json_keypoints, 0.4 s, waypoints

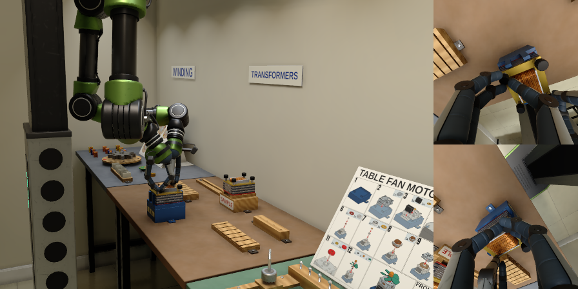R 224 -35 945, 1 6 -100, -85 53 2, 1, tips 0 -13 143, 12 -2 143, -12 13 147. L 300 31 947, -3 4 -100, -51 -86 -2, 4, tips 0 12 143, 12 -14 147, -12 -5 144. Base. Camera -216 -1375 1340, 44 88 -17, 90 -44 2
{"right": {"points": [223.4, -42.2, 1064.4, 233.6, -40.7, 944.4, 215.4, -29.3, 944.9], "thumb": [0.0, -12.7, 142.8], "index": [11.5, -1.8, 142.8], "middle": [-11.5, 13.5, 146.8]}, "left": {"points": [304.3, 26.4, 1066.4, 294.2, 20.7, 946.3, 306.8, 41.6, 946.7], "thumb": [0.0, 12.3, 143.3], "index": [11.5, -13.9, 146.6], "middle": [-11.5, -4.7, 144.1]}, "base": [0.0, 0.0, 0.000]}

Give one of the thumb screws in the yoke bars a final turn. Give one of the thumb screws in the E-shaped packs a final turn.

{"right": {"points": [220.0, -38.1, 1066.6, 229.9, -42.7, 946.7, 220.0, -25.3, 946.8], "thumb": [0.0, -2.7, 138.5], "index": [11.5, 2.3, 144.3], "middle": [-11.5, -5.0, 139.1]}, "left": {"points": [304.7, 24.8, 1067.0, 293.4, 26.0, 947.1, 310.4, 36.6, 947.3], "thumb": [0.0, 0.6, 138.1], "index": [11.5, 4.7, 138.9], "middle": [-11.5, -3.7, 143.5]}, "base": [0.1, 0.0, 0.000]}
